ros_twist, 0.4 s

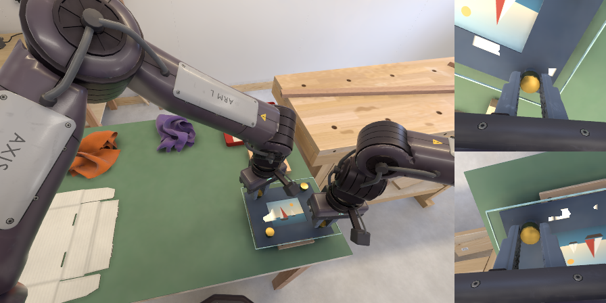R 356 -238 59, 0 0 -100, -10 100 0, 22. L 437 -78 58, 0 0 -100, -51 86 0, 22. Base. Head 2 50. Camera 132 0 604, 64 2 -77, 4 -100 0

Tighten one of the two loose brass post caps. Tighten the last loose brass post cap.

right_twist: {linear: {x: 0.000, y: 0.000, z: 0.000}, angular: {x: 0.00, y: 0.00, z: -0.08}}
right_gripper: {position: 0.034}
left_twist: {linear: {x: 0.001, y: 0.002, z: 0.001}, angular: {x: 0.00, y: -0.01, z: -0.07}}
left_gripper: {position: 0.032}
cmd_vel: {linear: {x: 0.000, y: 0.000}, angular: {z: 0.000}}
head: {pan: 0.00, tilt: 0.00}
